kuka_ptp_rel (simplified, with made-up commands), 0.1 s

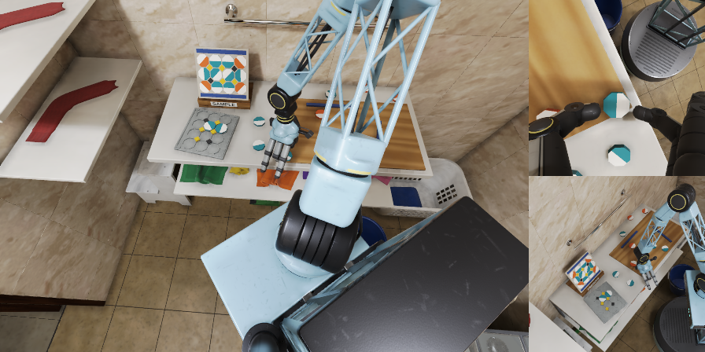R joints 55 38 31 135 -54 30 -91, 413 -212 39, -15 -3 -99, -41 91 4, 49, tips 0 -37 159, 30 122 159, 0 36 162, -30 124 157. Torso joints 540. Camera -5 167 853, 40 -26 -88, -55 -84 0

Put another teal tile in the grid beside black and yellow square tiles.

PTP_REL {A1 -0.82, A2 0.70, A3 -0.84, A4 -0.18, A5 -0.82, A6 -0.53, A7 0.85}
